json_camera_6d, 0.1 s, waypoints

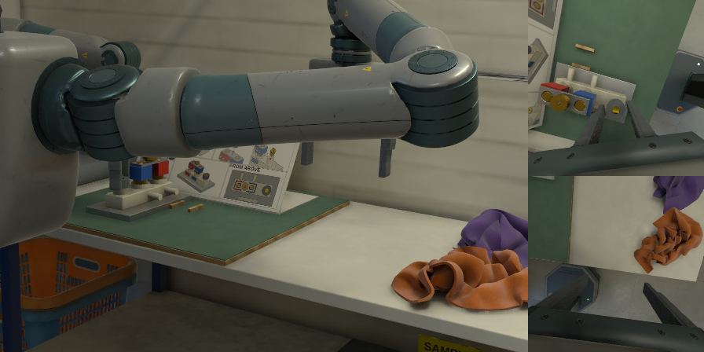R 132 -21 1327, -4 97 22, 86 15 -49, 128. L -307 11 1724, -4 97 23, -10 22 -97, 50. Base. Camera 495, 4 -97 -23
{"right": {"position": [0.132, -0.021, 1.327], "rotation": [0.507, -0.175, 0.844, 0.861, 0.146, -0.487], "gripper": 0.128}, "left": {"position": [-0.307, 0.011, 1.724], "rotation": [0.994, 0.059, -0.092, -0.103, 0.223, -0.969], "gripper": 0.050}, "base": [0.000, 0.000, 0.000]}

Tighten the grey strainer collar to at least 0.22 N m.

{"right": {"position": [0.132, -0.021, 1.328], "rotation": [0.507, -0.176, 0.844, 0.861, 0.145, -0.487], "gripper": 0.128}, "left": {"position": [-0.306, 0.010, 1.724], "rotation": [0.896, -0.066, 0.439, 0.442, 0.220, -0.870], "gripper": 0.050}, "base": [0.000, 0.000, 0.000]}
